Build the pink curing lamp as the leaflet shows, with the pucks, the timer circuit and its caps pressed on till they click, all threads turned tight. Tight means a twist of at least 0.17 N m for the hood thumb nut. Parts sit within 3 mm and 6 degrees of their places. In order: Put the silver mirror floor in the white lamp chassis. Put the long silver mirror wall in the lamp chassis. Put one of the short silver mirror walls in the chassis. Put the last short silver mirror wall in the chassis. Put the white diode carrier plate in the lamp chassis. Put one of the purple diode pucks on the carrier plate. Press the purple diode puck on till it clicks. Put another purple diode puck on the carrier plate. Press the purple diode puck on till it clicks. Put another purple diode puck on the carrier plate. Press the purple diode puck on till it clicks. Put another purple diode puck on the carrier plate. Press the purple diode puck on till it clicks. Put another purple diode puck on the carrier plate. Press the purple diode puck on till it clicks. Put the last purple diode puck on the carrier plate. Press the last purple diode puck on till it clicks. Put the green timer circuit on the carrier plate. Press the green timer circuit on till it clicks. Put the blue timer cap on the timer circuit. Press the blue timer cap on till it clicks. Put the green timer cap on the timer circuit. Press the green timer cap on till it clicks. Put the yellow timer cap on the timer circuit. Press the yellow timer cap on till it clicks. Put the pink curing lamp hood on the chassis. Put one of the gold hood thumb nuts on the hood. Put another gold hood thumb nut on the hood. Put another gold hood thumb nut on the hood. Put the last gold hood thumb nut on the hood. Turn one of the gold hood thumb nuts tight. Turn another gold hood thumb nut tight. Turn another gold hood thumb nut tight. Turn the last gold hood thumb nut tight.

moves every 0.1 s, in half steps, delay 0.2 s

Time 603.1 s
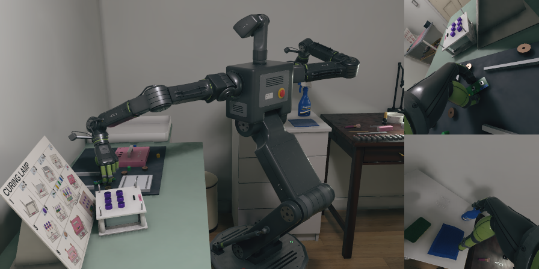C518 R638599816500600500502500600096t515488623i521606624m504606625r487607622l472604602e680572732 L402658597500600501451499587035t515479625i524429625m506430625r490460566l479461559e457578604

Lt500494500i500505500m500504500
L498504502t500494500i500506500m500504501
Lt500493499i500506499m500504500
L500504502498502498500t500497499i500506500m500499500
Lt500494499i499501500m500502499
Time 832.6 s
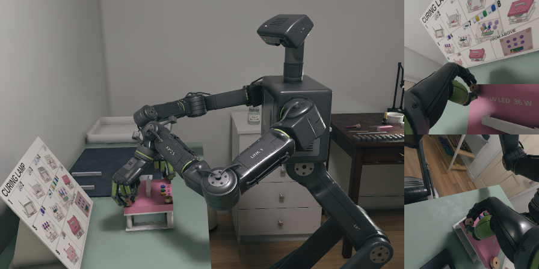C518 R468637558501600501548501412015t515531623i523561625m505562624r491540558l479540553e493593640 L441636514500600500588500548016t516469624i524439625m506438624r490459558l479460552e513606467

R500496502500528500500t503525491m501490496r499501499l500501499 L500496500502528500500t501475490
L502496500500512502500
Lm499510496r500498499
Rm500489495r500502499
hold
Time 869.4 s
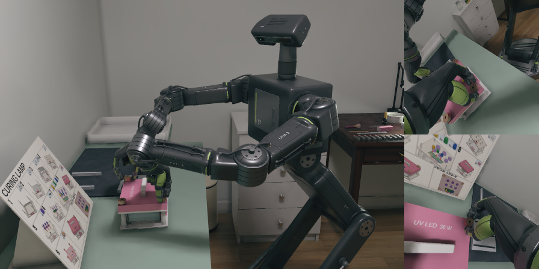C518 R433636557501600501400501504028t515525624i524568625m506569625r490542557l478541552e469584632 L467635519500600500495500400029t515475624i524431625m506430625r490458558l478460552e534595475

R502498500500400500500r500499505l500500503 L500498500502402500500
R500498502498408500500r500500504l500500503e508494551 L500498502502408502500r500500504l500500503
R500496500498414500500r500500502l500500502 L502498502500414502500l500500502
R500496500498420500500r500500502 L502498502500420500500r500500502l500500502e519518494
R500498500498424500500 L502498502500424500500e507542509
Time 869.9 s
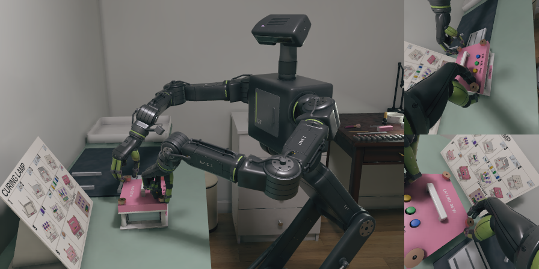C518 R433637557501600502435502424032t515523624i524570625m506571625r490541564l478540557e471582647 L467635519500600500575500434032t515477624i524430625m506429625r490460565l478460558e549596463

R500498502498424500500l501500501 L500498500500424500500
R502496500500424500500r500500501 L500498498500422500500
R502498500500422500500t500502500i500499501m500497500l501499501 L500498500500422500500t500498500i500502500m500502500
R504500500500414500500t500505500i500497501m500495500 L502498502500416500500t500496500i500505500m500505500
R504500500500406500500i500496500m500495500 L502498500500406500500t500496500m500505500
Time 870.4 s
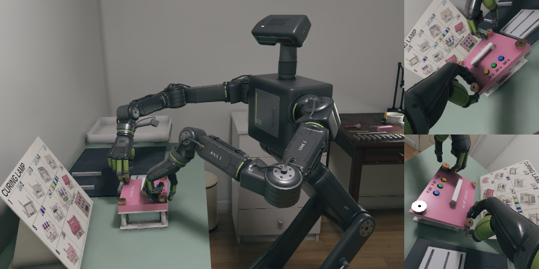C518 R433636557502600502501502400032t515523624i524570625m506570626r490540566l479539559e471587642 L467635519500600501600500501032t515477624i524430625m506430625r490459566l478460559e547603467

R504498500498414500500t500505500i500494500m500494500 L502498500498414500500t500496500i500505500m500505500
R504496500498434502500t500504500i500494500 L502498500498436500500t500496500i500504500m500505500
R502496500500476502500t500502499i499499499m500499499 L502498500498476500500m500503500
R502496500502522502500t500508498i499498499m500498499r500500498l500501499 L502500500498520500500i500501499m500501499
R500498500502560502500t500515495i499496498m500496497r500500497l500500497e498506572 L502500500500560500500t502492498i499502499m500502499r500500498l501500498
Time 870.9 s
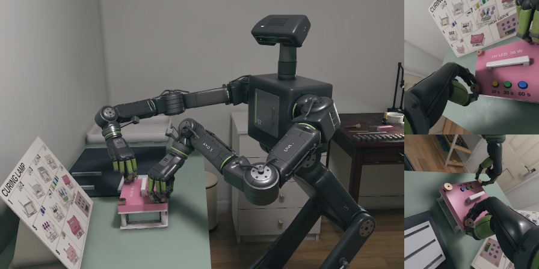C518 R434636557502600500560499420021t516527625i524563625m506563625r490540566l479539559e470587623 L467635519499600501581500559020t514472624i524437625m506437625r490459566l478460559e537607476

R500498500502586502500t501517495i499494498m500494497 L502500500500586498500t502488497i499504499m500504498r500500497
R502496500500592502500t501516495i499494498m499492497r500500497l501500497 L502498500500592500500t501487496i499506499m500505498l501500497
R502494500498586500500t501515496r500500497e506482567 L502496498502588500500t500486496i499507498r500500497
R502494500498582500500l501501498 L502498498502584500500t499487496m500505498r500500497l500500498
R500496500498580500500r500500497l500500498 L502498500502580500500t499486496i499509497m500508497l500500498
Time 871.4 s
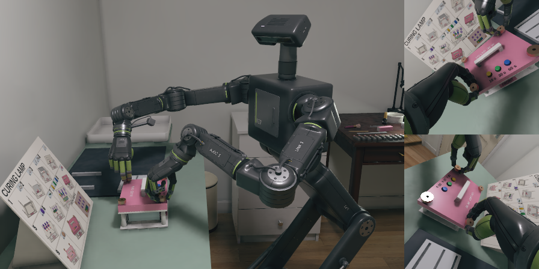C518 R433637557501600502492502400016t515531624i523562624m506563625r490540562l479539555e471587644 L467636519500600500600500491017t516469624i523437625m506438624r490459563l479460556e548603466

R500496500498576500500m500491497l500500498 L502496500502576500500r500500497l500500498e503476490
R500496500500578500500e499494494 L502496500502578500500l500499498
R500496500500582500500r499501497l500501498 L502496500500580500500
R500496502500586500500 L502496500500586500500r499499498l500499498
R502496502500594500500 L504496500502594500500
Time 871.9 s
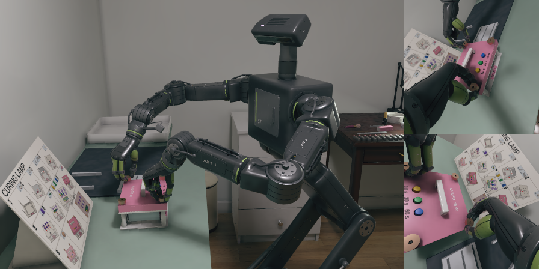C518 R433637557501600501426502433016t515531624i523562624m506563625r490540558l479540553e471583647 L467636519500600500567500426016t515469624i524438625m506438625r491460559l479460553e547599465

R502496502500600502500e492498431 L504496500502598500500
R502496502500602502500r500502499l500501499 L504496500500600500500r500499498l500499499
R502496502500598500500t501510497i500496499m500494497r500501499 L504496500500596500500t500490497i499506498m500506498r500499499e426468562
R502496502500578500500t500503499i500499500m500498499r500499500l500500501e503504424 L504496500500578500500t500497499i500502499m500502499r500500501l501500500
R504496502500550500500t500499500i500502500m500501500r500499501l500499501 L504496500500550502500t500501500i500498500m500499500r500501501l500501501
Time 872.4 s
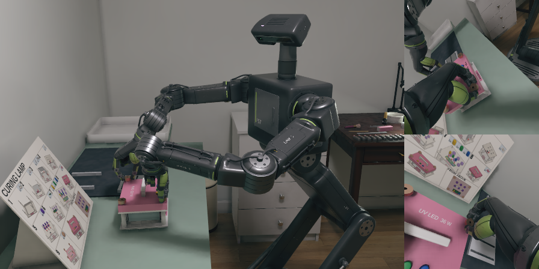C518 R433637557500600501402500518016t516530624i523562624m506563625r490542556l478541551e470584628 L467636519501600501483501402016t514469624i524438625m506438625r490458556l478458551e531595478

R504496502500504500500t500497500i500504500m500504500 L504496500500506500500t500503500i500496500m500497500
R502498502502462500500t500496500i500506500m500507500 L504498500498464500500t500505500i500494500m500494500
R502498502502428500500t500494500i500506501m500507500r500500503l501499502e497492562 L504498500498428500500t501506500i500494500m500493500r500500504l501502502
R502498500500408500500m500504500r500499504l501499505 L502498500500406502500t501504500r500501504l501503503
R502498500500400500500t500498500 L500498500500400502500m500498500l501501505e571512440
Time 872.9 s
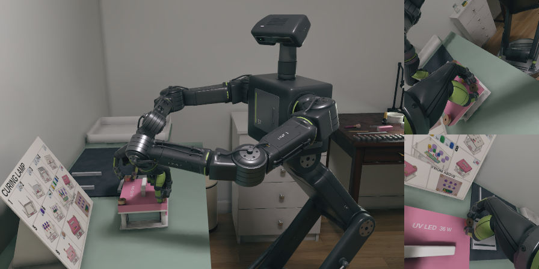C518 R433636557500600502400500509028t515525624i523568625m506569625r490541558l478540552e469583630 L467636519501600500490500400028t515475624i524432625m506432625r490459558l478460553e533596476

R502498500500400500500r500501504 L500498502500400500500r500500502
R502498502498406500500r500501504l500500502e507494555 L502498502502406500500r500500502l500500502
R502498502498412498500i500501500r500500504l500500502 L502498502502414502500r500500502l500500502
R502496500498416500500r500500502e504496520 L502498502500420500500r500500502e523524494
R500496500498422500500r500499501l500500502 L502498502500422500500r500500502e511554513
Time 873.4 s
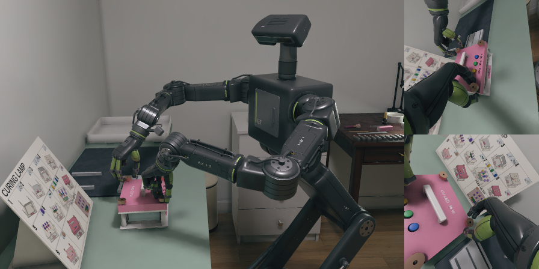C518 R433637557501600502431502428032t515523624i523570625m506571625r490541565l478539558e471582647 L467636519500600500572500430032t515476624i524430625m506429625r490460563l478461558e548597463

R500498500498424500500 L500500500500422500500r500500502l500500501e500556522
R502500500500424500500 L500498500500422500500
R502498500500422502500 L500498500500422500500
R504498500500416500500t500504500i500495500m500495500 L502498500498418500500t500496500i500503500m500505500
R504500500500408500500 L502500500498410500500
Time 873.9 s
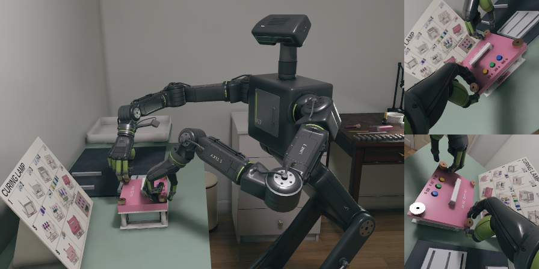C518 R433636557501600501497502400032t515523624i523571625m506571625r490540566l478539560e471585643 L467635519500600501600500497032t515477624i524430625m506429625r490460566l478461559e548607468

R504498500500410500500t500504500i500495500 L500498500498412500500i500503500
R504498500500428500500t499504500i500495500m500495500 L502498500498428500500t500497500i500503500m500505500
R504498500500454500500 L502498500498452500500i500503500
R504498500500478502500t500503499i500499499m500499499 L502498500500478500500t500502500i500503500
Rt500509498i500498499m500499499r500501498l501500498 Lt500501500i500501500m501500500
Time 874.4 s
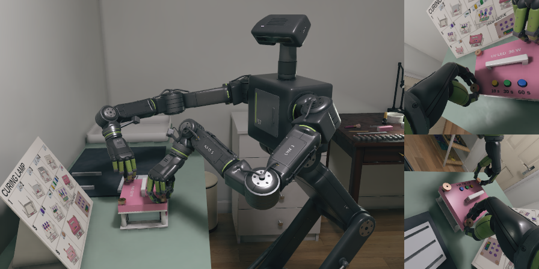C518 R434636557502600501562499421021t516527625i524563626m506563625r490540566l478539560e470587622 L467636519499600500579500561022t515472624i524435625m506437625r490460566l478461559e537611479

Rt501515496i499495498m500496498r500500497 L502498500t501496499i499500500m500501499
Rt501516495i499494498m500495498r500500497l501501497 Lt501490498i499502499m500504498r500500498l501499498
R502496498502510500500t501517495i499493498m500494498r500500497 L502498500500510500500t501487497i499504499m499505498r500500497l501499497
R502496498500530500500r500500497l501500498 L502496498500530500500t501494499i500501500m500503499
R502496498500556502500r500500497l500500498 L502496498500554500500t501494499i500501500r500500497l501500498e532486461
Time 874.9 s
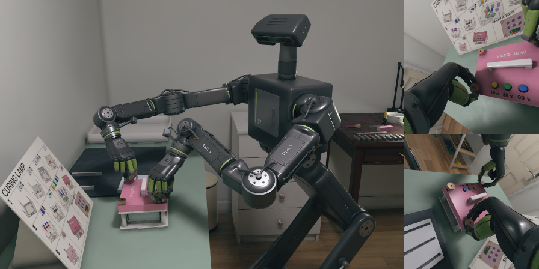C518 R433636557502600501562500422017t516530624i523561624m506562624r490540562l479540557e470587621 L467636519500600501579500561018t515471624i523437624m506439624r490460564l479461557e537611479

R502496500500582502500m499494498r500500497l500500498 L502498498500580500500t500492498i500502499m500503499r500500497l501500498
R500496500500592502500l500500498e502494589 L502498500502592500500t499490498i499504499m500504499l500500498
R500496500500588502500r500501497l500501498 L502498500502588500500t499489497i499505499m500505498r500500497l500500498
R500496500498584500500 L502496500502584500500t499488497i499506499m500506498l500500498
R500496500498580500500 L502498500502580500500t499487496i499507498m500507497r500499497l500499498
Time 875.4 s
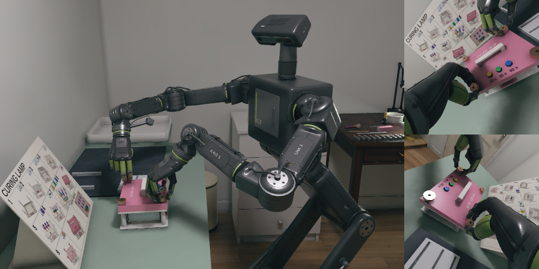C518 R434637557501600502496502400016t515530624i524561625m506562624r490540558l479540553e471587643 L467636519500600500600500495017t516469624i523436625m506439625r490460560l479460554e548607468

R500496500498576500500m500493497r499501499l500501498 L502498500502576502500l500499498
R500496502498576500500 L502496500502576502500
R500496502500580500500 L502496500500580500500m499507497r499499499l500499499
R500496502500586500500t501514496r500502499 L504498502500584500500
R500496502500592500500 L504498502500590500500
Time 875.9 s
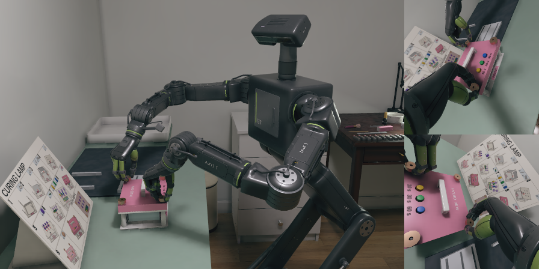C518 R433637557501600501430502429016t515531624i524561625m506563625r490542556l478542551e471582647 L467636519500600501570501429017t516469624i523436625m506439625r490459557l478459552e548604466

R502496502500598500500 L504496500500596500500r500498499
R502496502500602500500 L504498500500600500500t499490497
R502496504500600500500t501512496i499494498m500494497e498502411 L504498502500602500500t499494498i500505499m500505498
R502496504500584500500t501505498i500498499m500497499 L506496503500586502500t500497499i500502499m500502499r500501500
R504496504502562500500t500499500i500501500m500501500 L506496501500562502500t501500500i500499500m500499500
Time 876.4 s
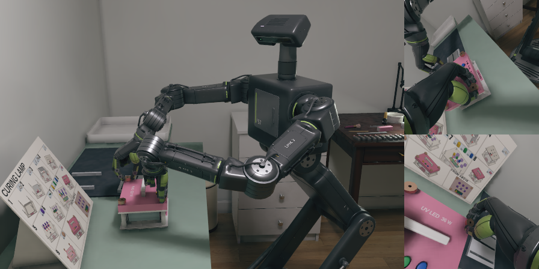C518 R433637557501600501401501512016t515530624i524561625m506563624r490543556l478542551e469583630 L467636519501600501487501401017t515469624i523436625m506439625r490457556l478459551e532599479

R504496502502520500500t500498500i500504500m500503500 L504496500498518500500t501502500i500496500m500497500
R504498500500474500500t500496500i500505500m500505500 L504496500498474500500t500504500i500494500m500495500
R502498502500436500500t500495500i500507500m500506500r500498504l500499503e495490554 L504498500498436500500t500505500m500492500r500500503l501502502
R502498500500412500500i500506501m500505501r500499503 L502500502500412500500r500501503l501503503e561524443
R502498500500400500500r500498507l501498506 L500498500500402500500m501497500r500501507l500501505
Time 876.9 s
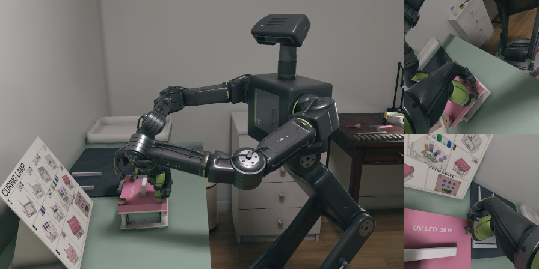C518 R433637557500600501401500515026t515525624i524566624m506568624r490543557l478542551e469583629 L467636519500600500485500401027t515474624i523431625m506433625r490458557l478459552e531599479

R502496500500398500500r500500504l500499503 L500498500500400502500l500500504
R502498502500404500500r500500504l500500503 L500498502500404502500i500500501l501501503
R502498500498410500500r500500502l500500502e506490543 L502498502502410500500r500500502l501501503
R502498500498416500500r500500502 L502500502502416500500r500500502l500500502e529520488
R500496500498420500500 L502498500500422500500r500500502
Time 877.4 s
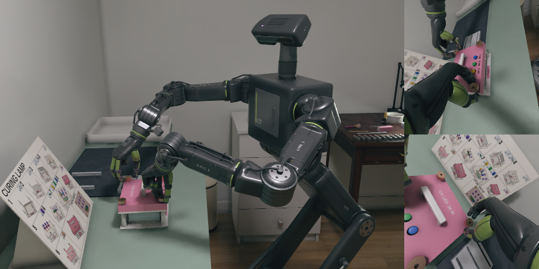C518 R433637557501600502427502431032t515523624i524570625m506570625r490541564l478540557e471581646 L467635519500600500569500427032t515476624i523430626m507430625r490460564l479462558e548603466

R500498500498424500500r500499501l501500501 L500496500500424500500l500499501e503518506
R500498500498424500500r500499501 L500498500500424500500
R502496500500422500500e499536466 L502498500500422500500
R504498500500420500500t500504500i500495500m500495500r500500501l500499501e497544444 L502498500500420500500t500496501i500506500m500504501
R504500502500412500500r500500501 L500500500500412500500
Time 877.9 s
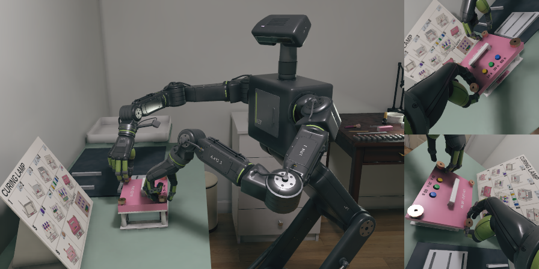C518 R433636557501600501493502400032t515523624i524570625m506570625r490540565l479540559e471586644 L467635519500600501600500492031t515476624i523430626m507430625r490460566l479461559e548608468

R504500502500406500500i500495500m500495500 L500500500498408500500t500496500i500506499m500505500
R504498500500422502500t500503501i500496500m500496500 L502498500498422500500t500497500i500502500
R504498500500450502500m500497500 L502498500498448500500t500494499i500503500m500503499
R502498500500494502500t500502499m500499499 L502498500498494500500t501488497i499506499m500505498r500500497l500500498
R502496500502536500500t500507498i499497499m500498499r500500498l500501498 L502498500500538500500t502482494i499508497m499507497l501500497
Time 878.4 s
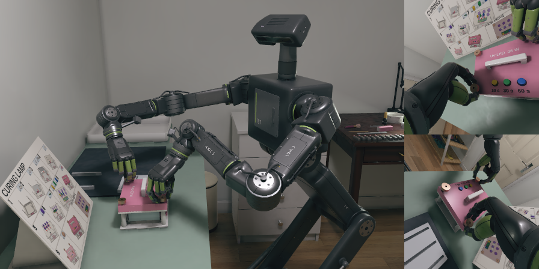C518 R434636557502600501560500420021t515527625i524563626m506563625r490540566l478539560e470588623 L467636518499600501581500559021t514472625i523437626m507435625r490460566l479461560e538612479

R500498502502572500500t501514496i499495498m500495498r500500497l501500497 L502498500500572498500r500500497
R500498500500592502500t501515495i499494497m500494497r500500497l501501497e504502597 L502498500500592498500t502483495i499509497m500505499r500500497l501499498
R502496500498592502500t502516496i499492498m500492497r500500497l501501497 L500496500500592500500i499510497r500500497l501500498
R502496500498584500500r500500497 L500496500502586500500r500500497l500500498
R500496500498580500500r500500497l500500498 L502498502502582500500m500505498r500500497l500500498
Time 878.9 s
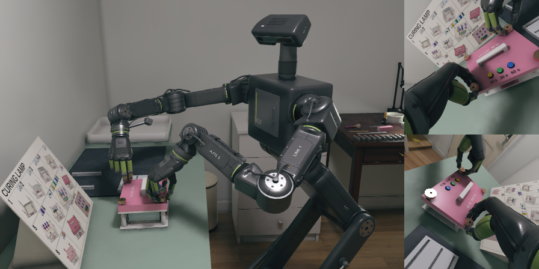C518 R433637557501600502501502400017t515530624i524561625m507562624r490540563l479540556e471589643 L467636519500600500600500500016t515469624i524437625m506439624r490460561l479460556e547609470

R500496500498580500500m499492497r500500497l500500498 L502498502502580500500
R502496500498580500500l500500498 L502496502502580500500t501485496r500499497l500499498
R502496500500582500500i499494498r500501497l500501498 L504496502502582500500
R500496500500586500500t502514496l500501498 L504498502500586500500
R500496502500594500500t502513496m500493497 L504498500500592500500t502487496i498509498m499504498r499499499l500499498
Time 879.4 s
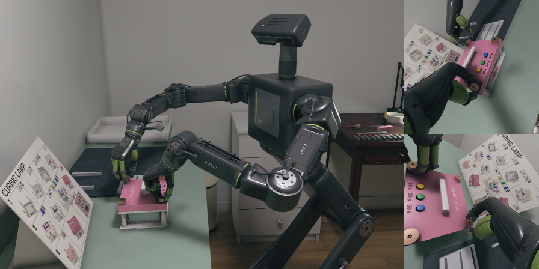C518 R433637557501600501431502427016t515530624i524560625m506562625r490541559l479540553e471586647 L467636519500600501572500431016t514469624i524438625m507439624r490459557l479459553e548605467

R500496502500600500500i499495498r499501499l500501499 L504498500500598500500t502488497i499508498
R502496500500602500500 L506498501500600500500t502490497i499508498m500503499r500499499
R502496500500602500500t502512497m499494498e498504411 L506498501500600500500t501493498i499506498m500502499
R502496502500586500500t501505499i500498500m500497499 L504496500500588500500t501497499i499503499m500501500
R504496502502564500500t500499500i500501500m500501500r501499500l500499500 L504496500500566500500t501500500i500499500m500499500
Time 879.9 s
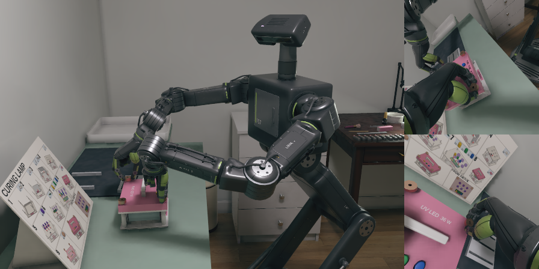C518 R433637557501600501401501511017t515529624i524560625m506562625r490542557l478542551e470587630 L467636519500600501489501401017t514470624i524437626m506438624r490458556l478458551e532600478

R504498502502524500500t500497500i500503500m500503500 L504496500500522500500t500502500i500497500m500497500
R502498500500480500500t500496500i500505500m500505500 L504498500500478500500t500504500i500495500m500495500r499500500
R502498500500440500500t500494500i500509500m500507500r500499502l501499503 L504498500498440502500t500506500i500492500m500492501r500502503l501502502e542518455
R502498500500414500500t500497500i500507500r500499506e497490576 L502498500498414502500i500495500m500495501r500502506l500502505
R502498502500402500500l501498504 L502498500500402500500t501503500l500501504
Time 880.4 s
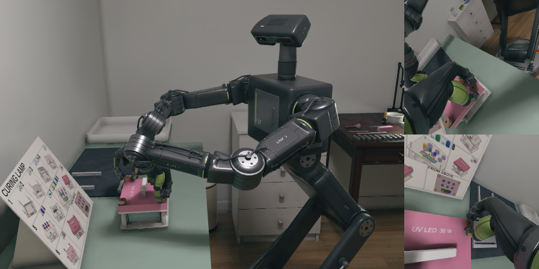C518 R433637557500600501401500516027t514524624i524566625m506567625r491541557l478541552e470588629 L467636519500600500483500401027t514474624i524432626m506433625r490458557l478459551e531599479

R502498502500398500500l500499505 L500498502500398500500m500499500l500499504
R502498500500402500500r500500502 L500498502500404502500r500500502l501501504
R502496500498410500500r500500502e506488545 L502498502502410502500r500500502l501501504
R502498500498416500500l500500502 L502500500502416500500r500500502e531514485
R500496502498418500500t501500500r499500502 L502498500500420500500r500500502e516524501
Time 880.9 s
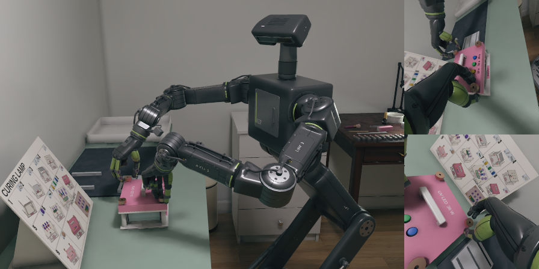C518 R433637557501600502426502432032t514523624i524570625m506571625r491540564l478539558e471585646 L467636519500600500567500426033t515477624i524429626m506430625r490460563l479461558e547604467

R500498502498420500500 L500498502500422500500r500500502
R500498500500422500500 L500498502500420500500
R502498500500420500500 L502498500500420500500
R504498500500416500500t500505500i500496500m500495500 L502498500500416502500t500495500i500506500m500505500
R504498500500408500500 L500498500498408502500
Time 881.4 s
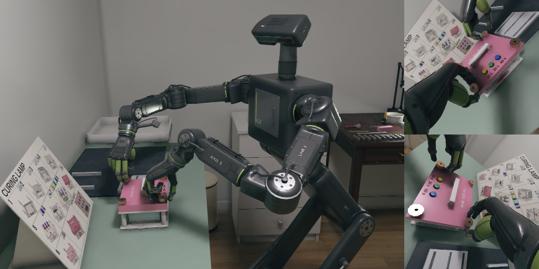C518 R433637557502600502493502400032t515523624i524571625m506571625r490540565l478539560e471588644 L467636519500600501600500492033t515477624i524429626m506430625r490460566l479461559e548609469

R504500498500408500500i500496500m500495500 L500498500498408500500i500506500m500505500
R504500498498424500500t500504500i500496500m500495500 L502498500500424500500t500496500i500504500m500505500
R504498500500448502500t500504500i500496500 L502498500500448500500t500499500i500501500m501500500
R504496502502474502500t500502500i499500500m500500499 L502498500498474500500t501494499i500503499m500501499l500500499
R502496500t500506498i499499499m500499499r500501499l501500499 Lt502488497i499505498m500503498r500500497l500500498
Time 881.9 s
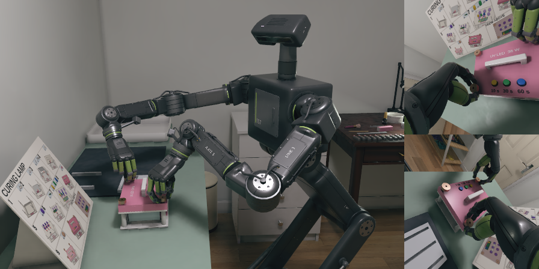C518 R434637557502600501561499421021t516527625i524564625m506563625r490540565l478539560e470588622 L467636519499600501580500560021t514473625i524437626m506437625r490460566l479461559e538613480

Rt500513496i499497499m500496498r500500497l501500497 Lt502483495i499507497m499506497l501500497
R502498500500500502500t501517495i499494499m500494498 Lm500505498r500500497
Ri500495499r500500497l501500497 Lt502484495i499508498m500506498r500500497l501499497
Rt500516496i500495499m499493498r500500497l501501497 Lr500500497
R502498498500506500500t500516495i500495498 L500496498502506500500r500500497l500500498
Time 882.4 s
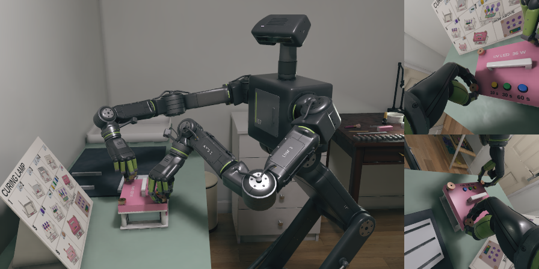C518 R434636557501600501564500423017t517530624i523562625m507562624r490540562l479539557e471588621 L467636519499600500578501563017t515470624i524438625m506438624r490460562l479461556e537614481

R502496498500526500500r500501497l500500498 L500496498502526500500r500500497l500500498
R502496498500550502500r500501497l500500498e494504568 L500496498500550500500
R500496500500576502500t500516495l500500498 L502496498500576500500r500499498l500499498
R500496500500592500500 L502496500502590500500
R502496500498590500500m500492497r500501498l500501498 L502496500502590500500e542478457
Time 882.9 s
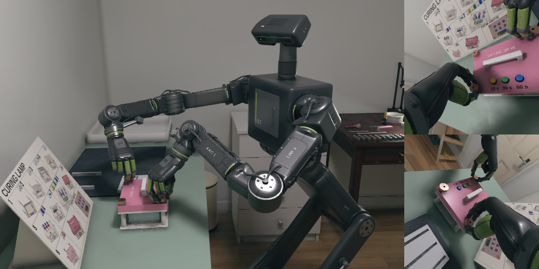C518 R433637557501600502533501406016t516530624i524562624m506562625r490541558l479540553e470589634 L467636519500600500595500532017t515471624i524439625m506438624r491460558l479460553e543612475

R502496500498584500500 L502496500500584500500t501484495r499499499l500499499
R502496500500580500500 L502496500500580500500
R502496500500578500500r500502499l500501499 L502496500502578500500
R502496502498576500500 L504496500502576500500t500484495r500498499
R500496502498580500500 L504496502502580500500
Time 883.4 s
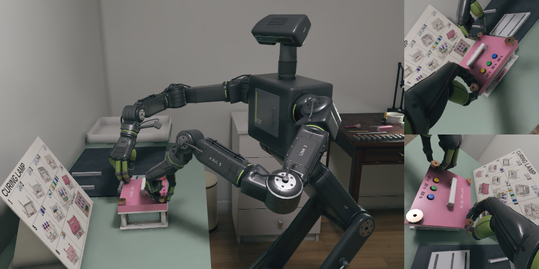C518 R433637557501600502456502410016t516531624i524562624m506562625r490542556l478541551e471585648 L467636519500600500589500455017t515470624i524438625m506438624r490459557l478458551e550607467

R500496502500584500500 L504496502500584500500
R502496502500590500500t501510497i499497499m500494497 L504496502500588500500
R502496502500596500500 L504496502500596500500
R500496502500600500500 L504496502500600500500
R500496502500602500500t500509498e496500407 L504496500500602502500t501486496
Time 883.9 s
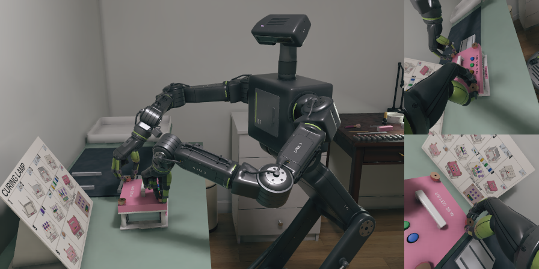C518 R433637557501600501404501471017t516531624i524562624m506563625r490543555l478542551e470585640 L467636519501600501529501404017t514470624i524438625m506438624r490457556l478458551e540604472

R502496502500590500500t500505499i500499500m500497499 L504496500500588502500t501493498i499504499m500503499
R504496504502568500500t500501500i500501500m500501500 L504496500500568500500t500501500i500499500m500499500
R504496504502528500500t500498499i500503500m500503500 L504496502500528500500t500502500i500498500m500498500
R504498502500482500500t500496499i500505500m500505500 L504496502498482500500t500504500i500496500m500496500
R502498502500444500500t500495500i500507501m500506501r500499502l500499501 L502498500498444500500t500505500i500493500m500494500r500501502l500501501
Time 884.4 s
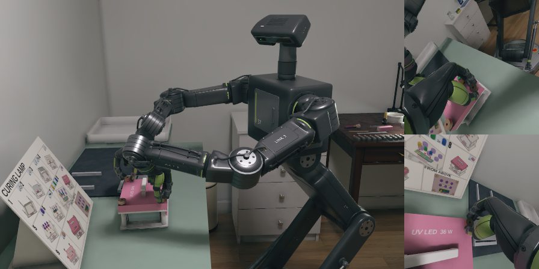C518 R433637557500600501407500537020t516529624i524564624m506564625r490543555l478542551e470585623 L467636519500600502463502407021t514472624i524437625m506436624r490457556l478458551e527598484

R502498500500416500500t500495501i500504501r500498506l501498505e498492572 L502498500498416500500m500495501r500501504l501503503e559526445
R502498500500402500500t499497501i500502501r500499504l501499504 L502500500500402500500r500503505l500502505
R502498500500398500500i500501500m500501500r500499507l500500504 L502500500500398502500m500498501r500501506l500501503
R502498500500402500500l500499504 L500498502500402502500l500500502
R502496500498408500500r500499505l500499504e506488545 L500498502502410500500r500499503l501500502
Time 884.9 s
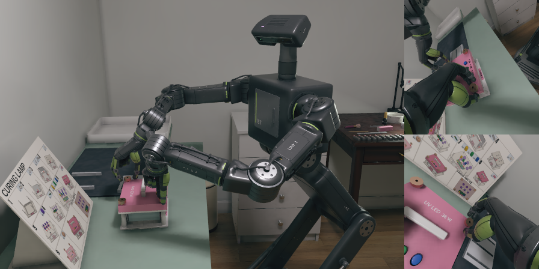C518 R433637557501600502407502463032t515523625i524569625m506570626r490541561l478540555e470585641 L467636519500600500537500407032t514477624i524430625m506430625r490460561l478461555e542604471

R502496500498414500500l501499503 L500498500502416500500t501500500r500500502
R500496502498420500500 L502498500500420500500r500500502l500500502
R500500502498424500500 L502498502500424500500l500500502
R500498500498424500500 L502498502500424500500r500501501
R502498500500422500500 L502498500500422500500
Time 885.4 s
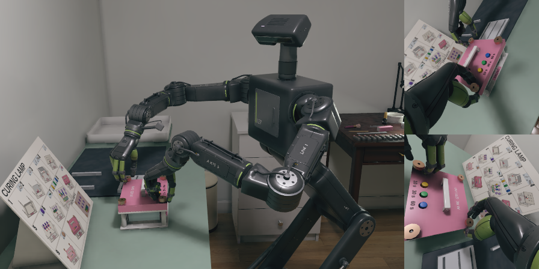C518 R433637557501600502462502408032t515523625i524570625m506570625r490540566l479539559e471584648 L467636519500600501592500461032t515477624i524430625m506430625r490459565l478461558e550606466

R502498500500418500500t500506500i500496500m500495500 L500498500500418500500t500496500i500505500m500505500
R504500500500410500500 L500498500500410500500l500500501
R504498500500406500500t500506500i500496500m500495500 L502498500500406500500t500496500i500505500m500506500
R504498500500420500500t500505500i500496500m500495500 L502498500498420500500t500497500i500505500m500505500
R504498500500444502500t500501500i500496500 L502498500498446500500t500497500i500503500
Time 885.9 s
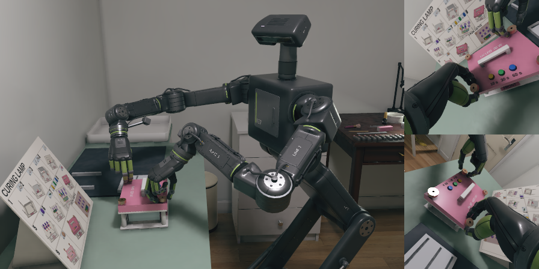C518 R433637557502600501540501409022t515528625i524566625m506566625r490540566l479539559e470589631 L467636519500600502592500540024t515474624i524435625m506435626r490460566l478461560e542611475

R504496500500490502500t500505498i500499500m500499499 L502498500498490500500m500501499l501500499
R502496500500534502500t500512496i499498499m500497498r500500497l500501498 L502500500498534500500t501492498i499503499m500503498r500499498l501500498
R500498502502570502500t501518494i499496498m500494497e499506582 L502500500500568498500t501485496i499506498m500506497r500500497l501500497e538484455
R500496500502590502500i499495498l501500497 L502498500500590498500t501485495r500500497
R502496498498590502500t501510498i500497500r500500497l501500498 L502498498500592500500t500484496i499507498m500508498r500500497l501500497
